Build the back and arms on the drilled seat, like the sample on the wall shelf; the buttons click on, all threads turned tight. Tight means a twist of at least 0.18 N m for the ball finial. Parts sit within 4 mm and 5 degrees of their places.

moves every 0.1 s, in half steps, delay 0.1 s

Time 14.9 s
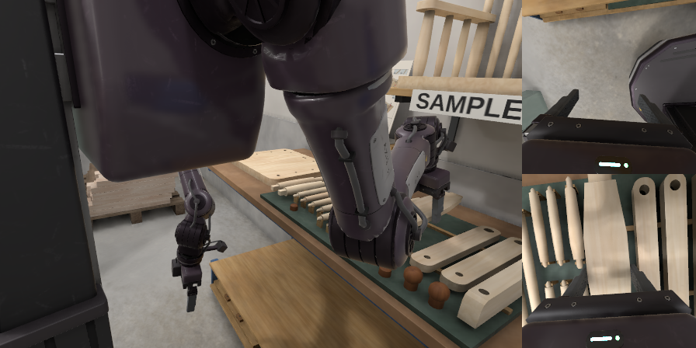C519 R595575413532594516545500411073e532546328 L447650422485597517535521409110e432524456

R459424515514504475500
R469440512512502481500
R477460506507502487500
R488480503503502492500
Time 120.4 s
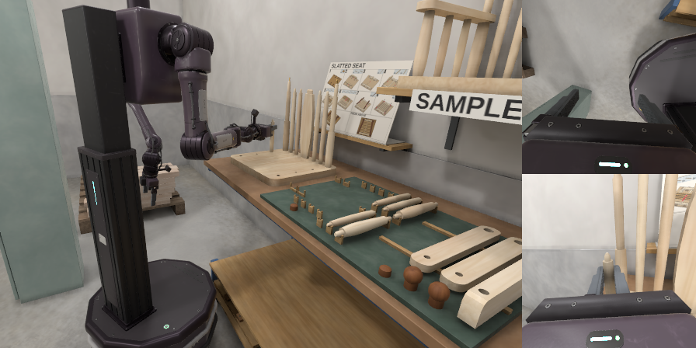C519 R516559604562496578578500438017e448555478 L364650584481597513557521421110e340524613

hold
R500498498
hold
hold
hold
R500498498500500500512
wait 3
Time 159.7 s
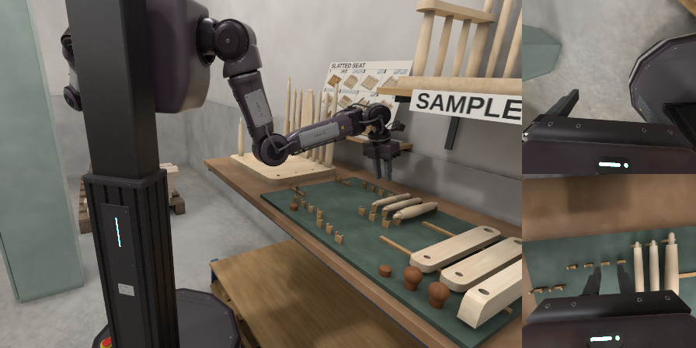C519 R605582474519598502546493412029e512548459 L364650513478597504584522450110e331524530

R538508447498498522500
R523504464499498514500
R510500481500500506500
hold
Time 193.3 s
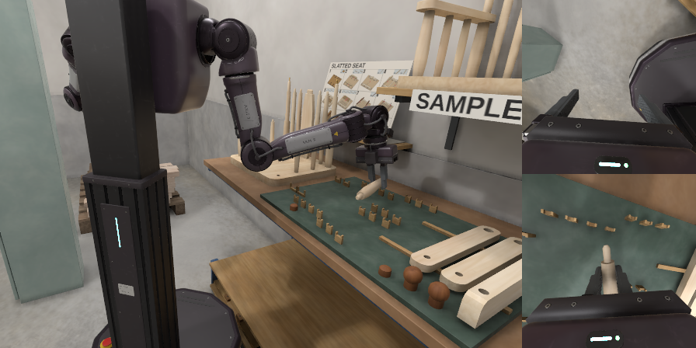C519 R586581464523597492574477436023e489555454 L364650513478597504584522450110e331524531

R410498545493472485500
R412498547495472486500
R414498547495474486500
R416496551495474486500
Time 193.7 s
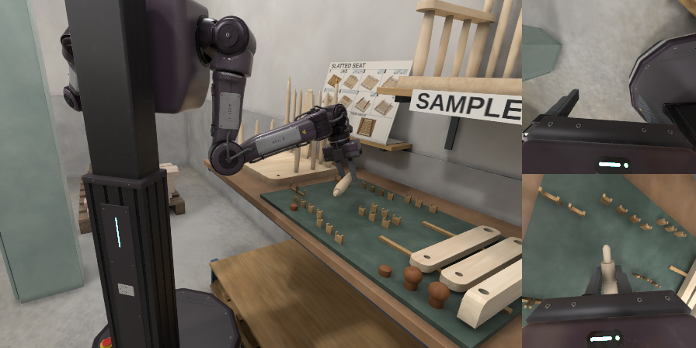C519 R567580474536593493581465454023e470553440 L364650513478597504584522450110e331524531

R415496555497472488500
R419496560501472488500
R421494566503472488500
R422494570503472490500
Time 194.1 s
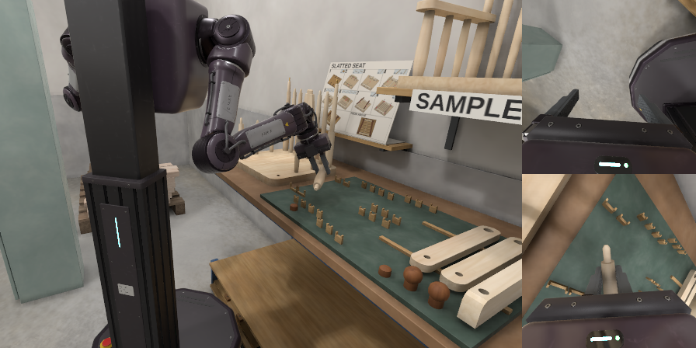C519 R549579488546589500585456471023e475542414 L364650513478597504584521450110e331524531

R426494574505472492500
R429492581506472494500
R433490583506472494500
R441488586506474496500
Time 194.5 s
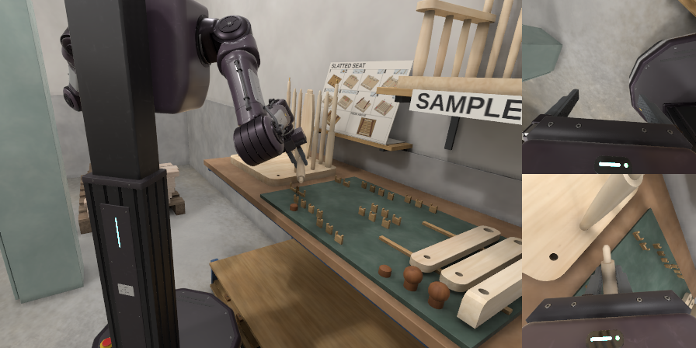C519 R533577505550586514587452487023e502534409 L364650513478597504584522450110e331524531

R447486592508474499500
R454482597512476503500
R460478599512476505500
R466476600513478507500
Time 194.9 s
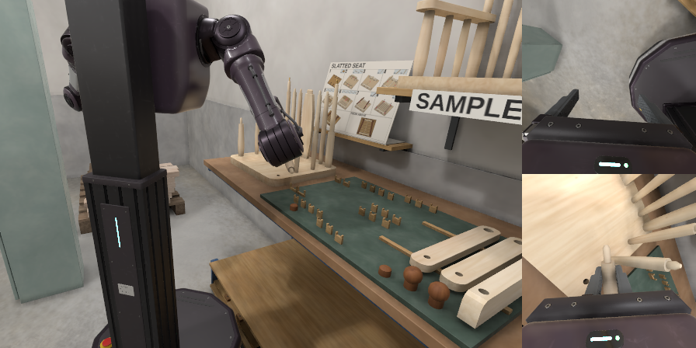C519 R523573527545585529589453500023e508542423 L364650513478597504584522450110e331524531

R470472600517480509500
R468470594521484514500
R467464586525486516500
R468460570529490518500
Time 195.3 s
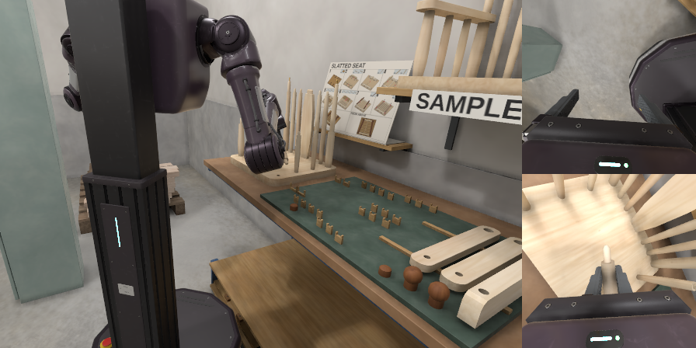C519 R516566548532583547592462505023e496551439 L364650514478597504584522450110e331524531

R470460552531494518500
R471462536531498518500
R474462526533502517500e468502493
R477462516533506517500e498494472
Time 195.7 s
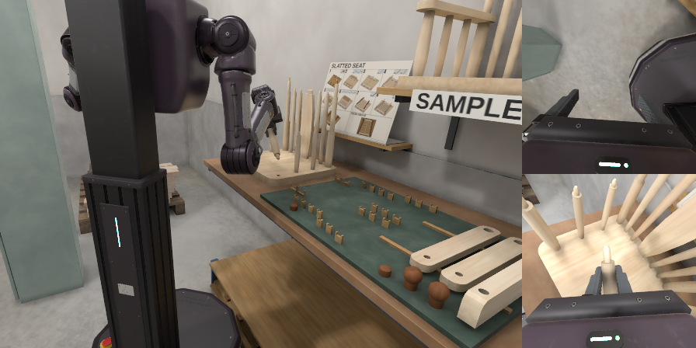C519 R509558558520573566597474499023e483554442 L364650513478597504584521450110e331524530

R479462506533508515500e513488457
R482464501533510515500e524482446
R482466497533510513500
R485466493533512511500
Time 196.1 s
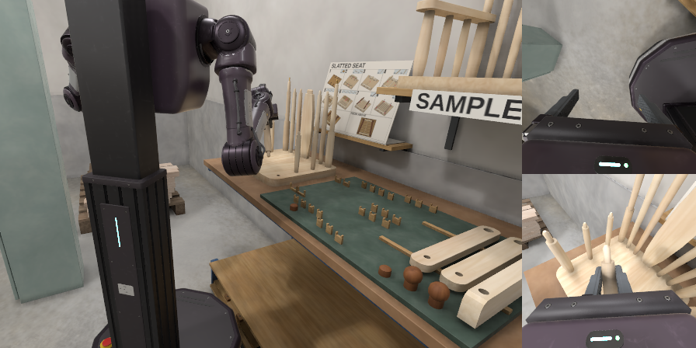C519 R505550559518557580598487488023e487550430 L364650513478597504584521450110e331524531

R487466491531514511500
R489468487529514508500
R491472485528514506500
R493480487522512506500
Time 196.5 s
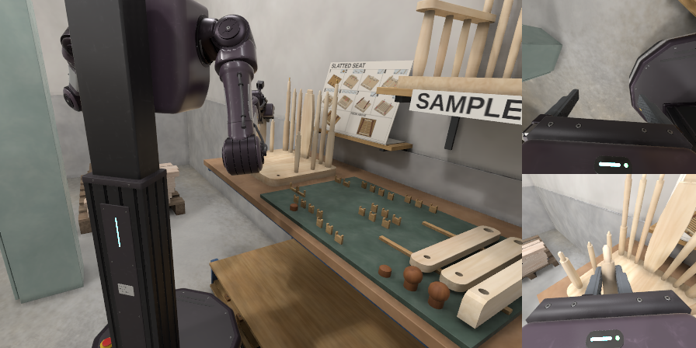C519 R502544557524539589597497476023e485546421 L364650513478597504584521450110e331524531

R497486492514508503500
R500492496
hold
hold
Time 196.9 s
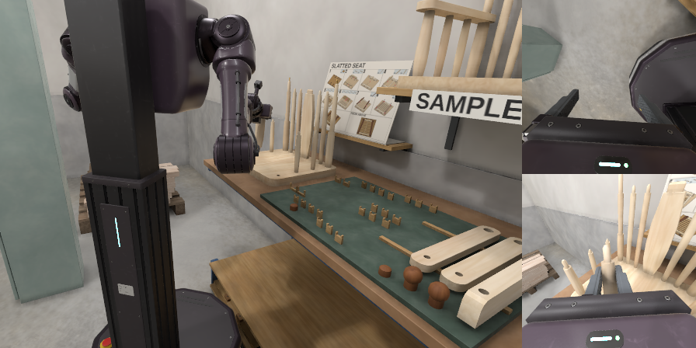C519 R502542556526533590596500472023e482546419 L364650513478597504584521450110e331524531

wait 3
R500500496
R502500496
R502500496
hold
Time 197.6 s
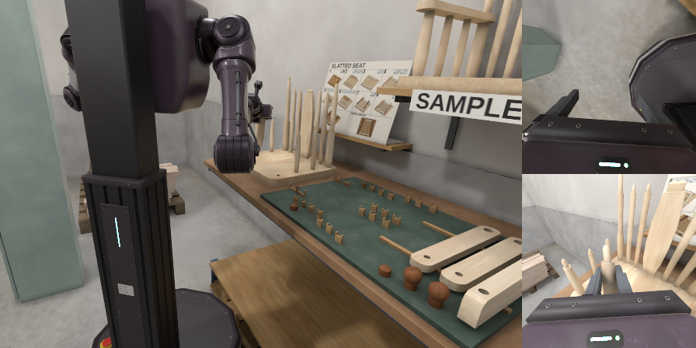C519 R502542556526534590596500472023e482546419 L364650513478597504584521450110e331524531

hold
hold
R500496498 L500496500
R500488498e494490502 L500488500e500490500
R500476498e494476502 L500476500e502478500
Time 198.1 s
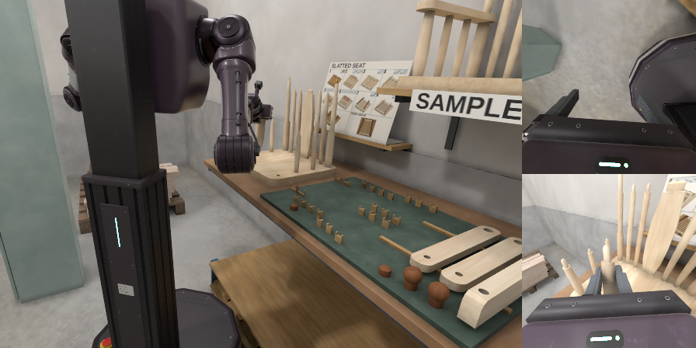C519 R502542556526534590596500472023e482545419 L364650514478597504584521450110e331523531

R500466498e498464500 L500466498e504466500
R500458496e500460502 L502458498e502460500
R500448496e500460504 L502448498e496454500
R500446498e502462506 L500446498e494452500
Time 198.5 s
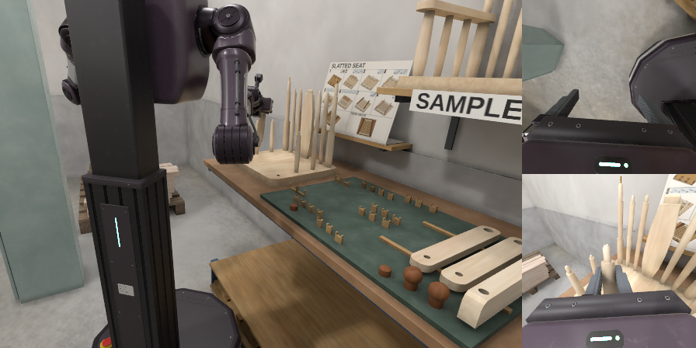C519 R502534555526534590596500472023e482536419 L364641514478597504584521450110e331514531

R500452498e502462504 L500452500e498456500
R500456498e500460502 L500458500e500460500
R502458498e500460502 L500460498e502460500
R502460498e500460500 L500462498e502460500
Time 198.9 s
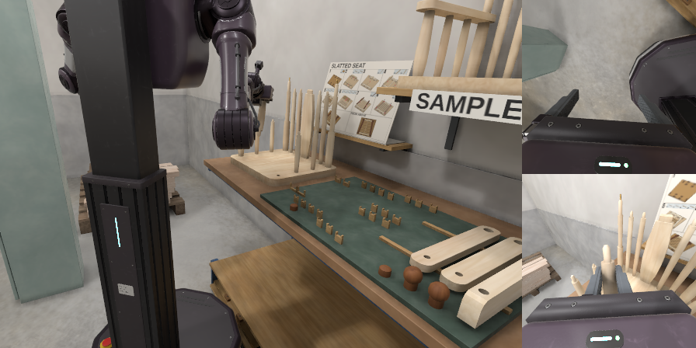C519 R502523556526534590596500472023e482527419 L364631514478597505584521450110e330505531

R500460498e500460500 L500460498e502460500
R500458498e500458500 L500458498e500458500
R500454496e500458502 L500454498e500456500
R500456496e500458500 L500456498e500458500
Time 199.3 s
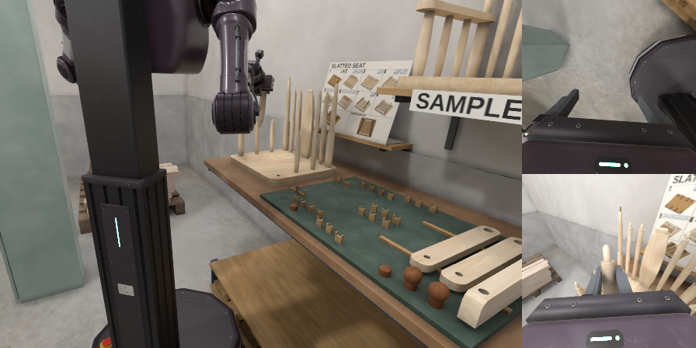C519 R502514556526534590596500472023e482518419 L364622514478597504584521450110e330495531

R500460498e500460500 L500460498e502460500
R500460498e500460502 L500460498e502460500
R500456498e500460502 L500456498e500458500
R500456498e500460502 L500456500e500458500
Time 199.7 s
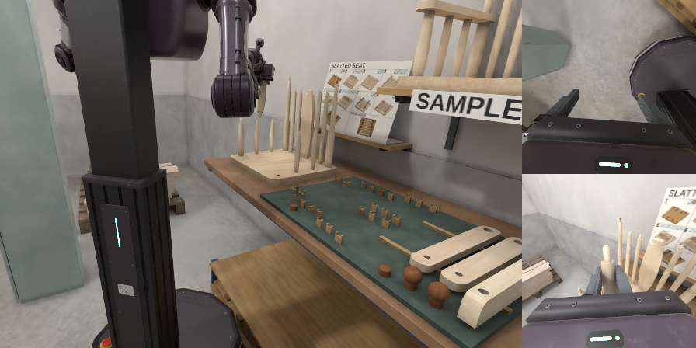C519 R502505556526534590596500472023e482509419 L364613513478597504584521450110e330486530

R500460498e502460500 L500460500e502460500
R500466496e502458498 L500468498e506464500
R500476496e500464496 L500478496e508474501
Re500482500 L502488498
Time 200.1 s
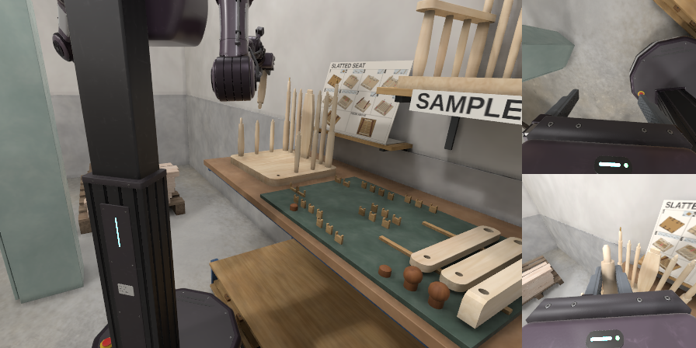C519 R502497556526534590596500472023e482500419 L364605514478597504584521450110e331478530

hold
hold
hold
hold
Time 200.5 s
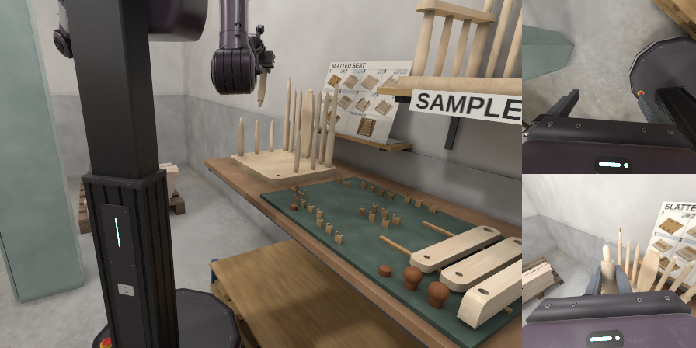C519 R502497556526534590596500472023e482499419 L364604514478597504584521450110e331478531

hold
B496495495
B487486484
B476475471
B467466461
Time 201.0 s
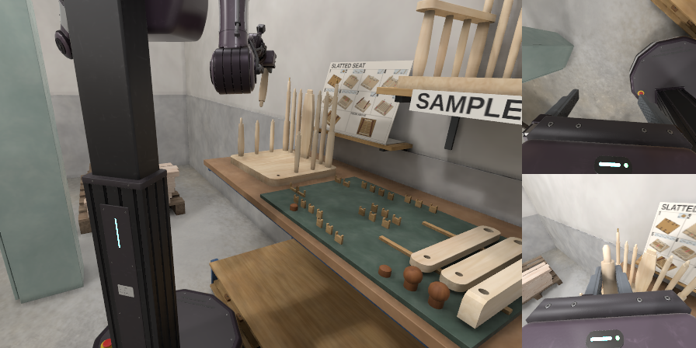C519 R507497550529534589595499469023e484499409 L368605512478598505583521448110e339478528

B461461455
B460460454
R498498500 B464464458
R493498507500500500500 B471471465
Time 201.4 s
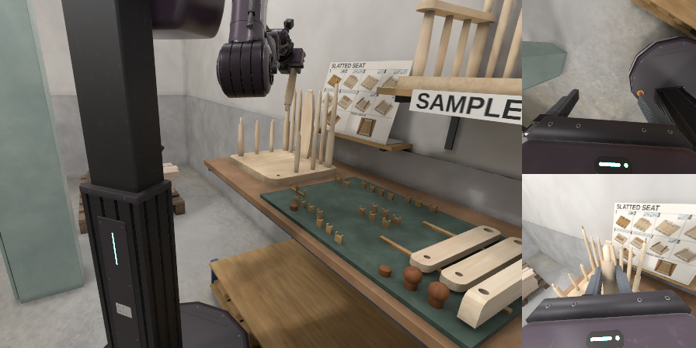C519 R533496514541533585590500457023e490499380 L391604496479597508575522437110e362478518

B480480476
B491491489
hold
R495500508
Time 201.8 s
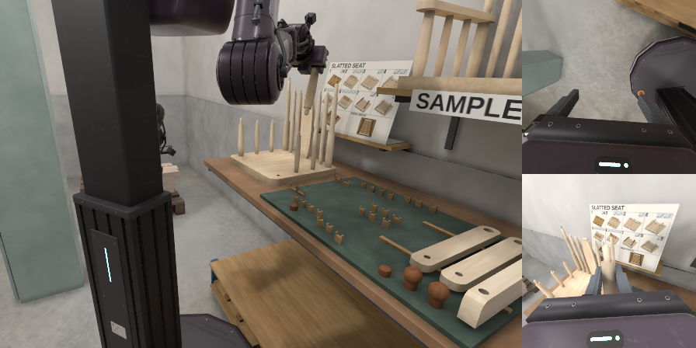C519 R542496498546533583587500451023e491500371 L398604489479597510571522433110e369478514

hold
hold
hold
hold
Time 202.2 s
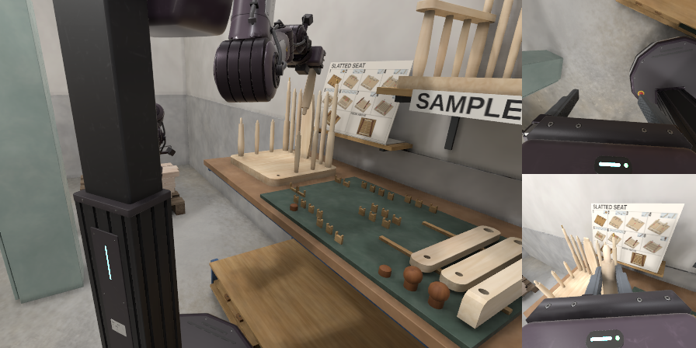C519 R541496501546534582587500451023e491499371 L398604491479597509571521433110e369478514

hold
hold
hold
R501496518494498504500
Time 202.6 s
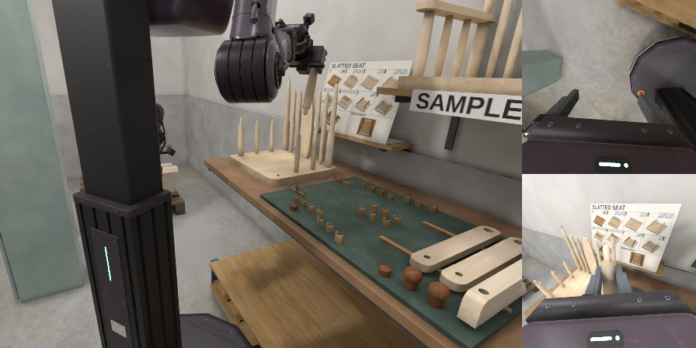C519 R541496500546533582587500451023e491499371 L398604490479597509571522433110e369478514

R505492539487496507500
R509492561479496510500
R510494577475496510500
R508498577479500510500
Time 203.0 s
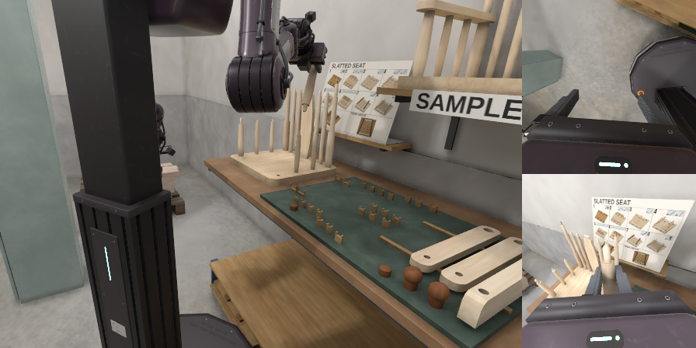C519 R543495511542545579589500453023e498508392 L398604490479597509571522433110e369478514

R507506565483504507500
R505512541492508501500e582492553
R505518516502512498500
R502528498510518495500
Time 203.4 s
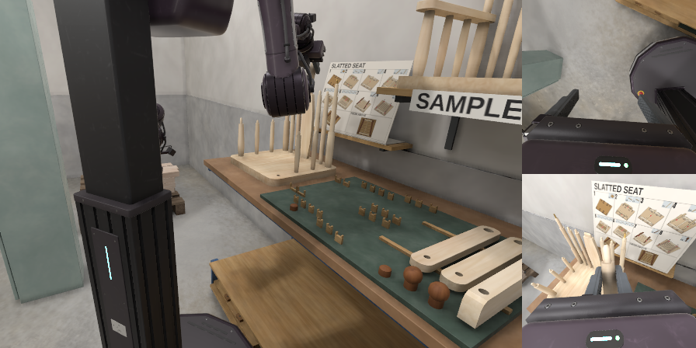C519 R544498524543554572587498450023e514507405 L398604490479597509571521433110e369478514

R501536488515522491500
R500544478517524487500
R496550472519522485500
R489558467521518486500e483502467
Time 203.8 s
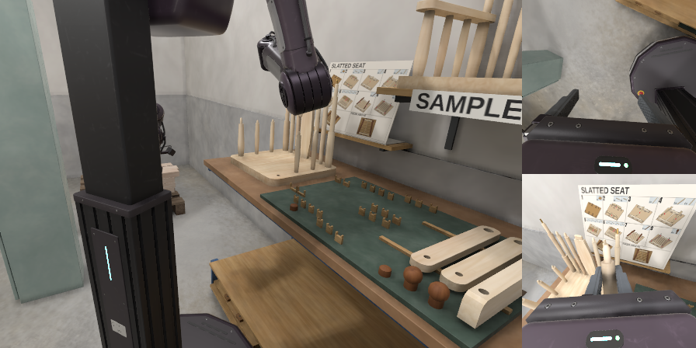C519 R544506521558542570577499437023e517506401 L398604490479597509571522433110e369478514

R481562464521512488500e485500463
R472560470516500495500e498494456
R464556477514488501500
R459550483510478505500
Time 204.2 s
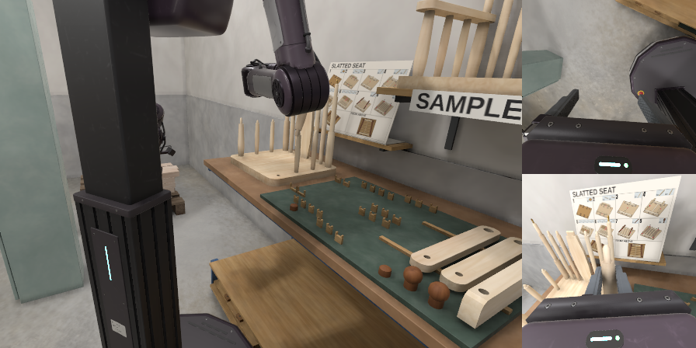C519 R539520515564528572574503433023e516505391 L398604490479597509571521433110e369478514

R455548486507474507500
R449550490510476503500
R444556492514482495500
R448552496517492485500
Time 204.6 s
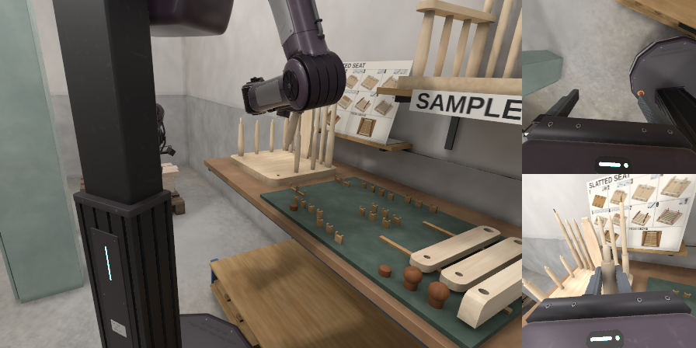C519 R529531512550523584585509447023e518502385 L398604490479597509571522433110e369478514

R454544498520500481500 L498500498
R460536501518506479500
R468534501516508479500
R479534506513506483500
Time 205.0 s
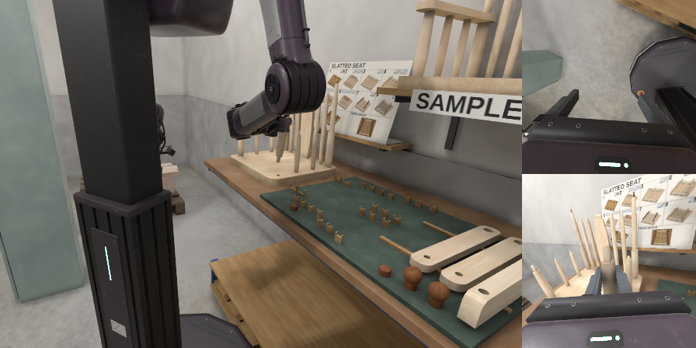C519 R519541512552505585585504448023e506507392 L398604490479597509571521433110e369478514

R493536513509504487500
R503536516505502492500
R509530515
R507516507
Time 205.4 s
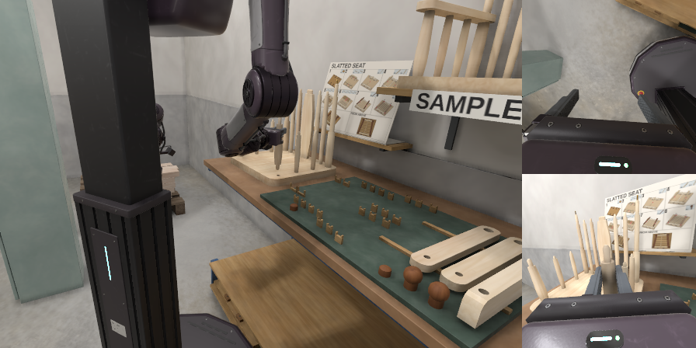C519 R518549516554495584584500446023e500509401 L397604490479597509571521433110e369478514

hold
hold
hold
hold
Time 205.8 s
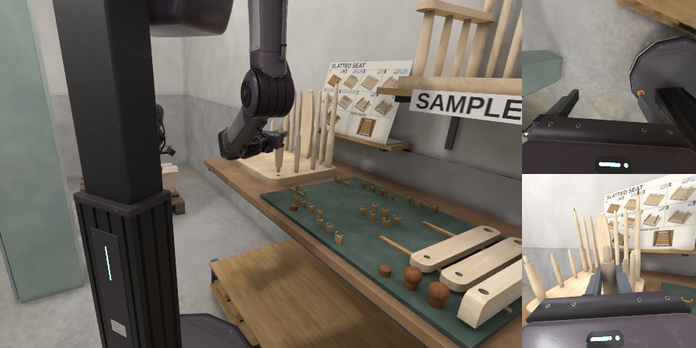C519 R518550517554495584584500446023e500509401 L398604490479597509571521433110e369478514

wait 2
R500498498
R500500498
R500504496502500500500
R502506496
R502508496
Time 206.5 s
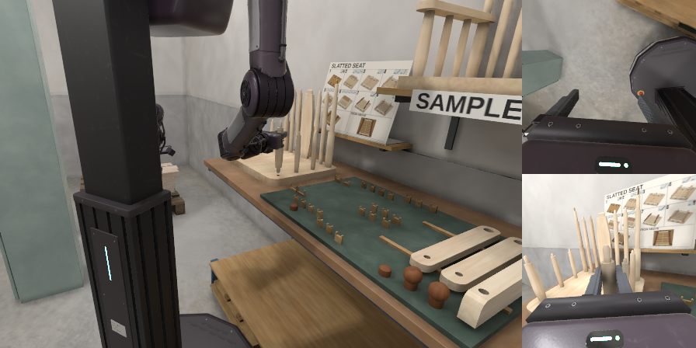C519 R518551516554495584584500446023e499509402 L397604490479597509571521433110e369478514

R502510496
R502510498
R502510498
R500510498
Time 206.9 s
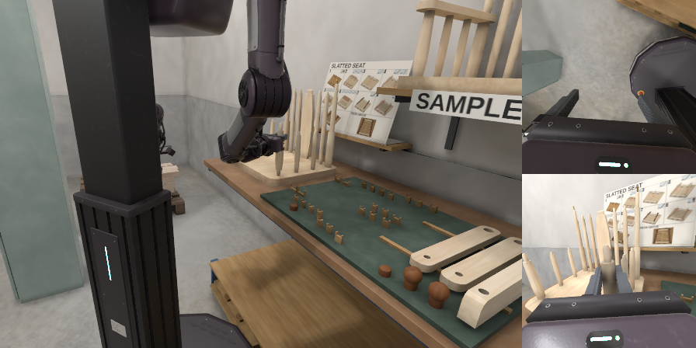C519 R519554516554495584584500446023e498509403 L398604490479597509571521433110e369478514

R500508498
R500508498
R500510498
R500510496
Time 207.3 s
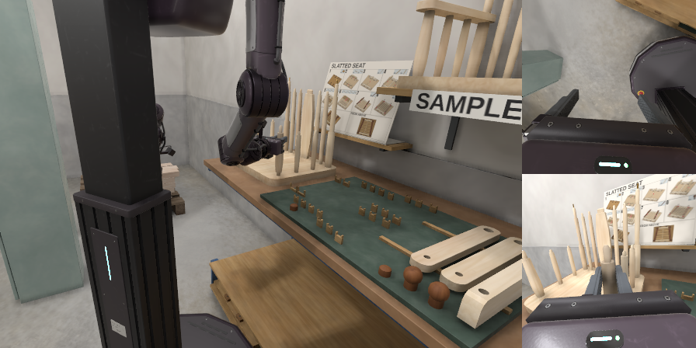C519 R519556516554495584584500446023e496510404 L398604490479597509571521433110e369478514

R500510498
R502510498
R500510498
R500510496
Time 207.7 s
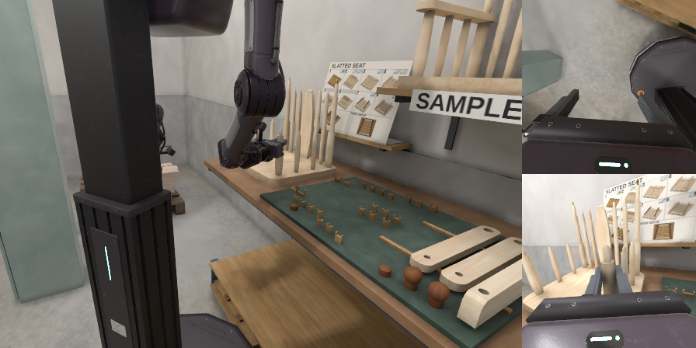C519 R519559516554495584584500446023e495510406 L397604490479597509571521433110e369478514

hold
hold
R502498498
hold
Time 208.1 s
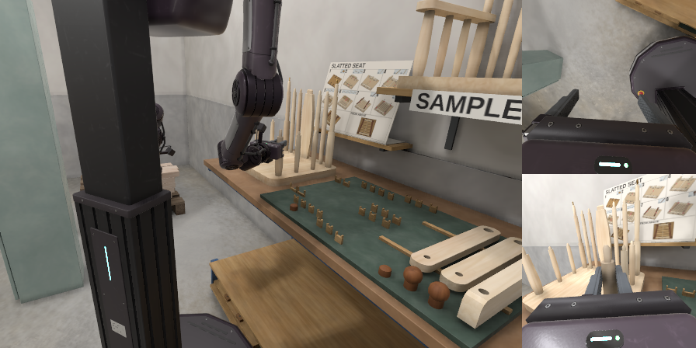C519 R519559516554494584584500446023e495510406 L397604490479597509571521433110e369478514

hold
hold
hold
hold
R500500498502500500535
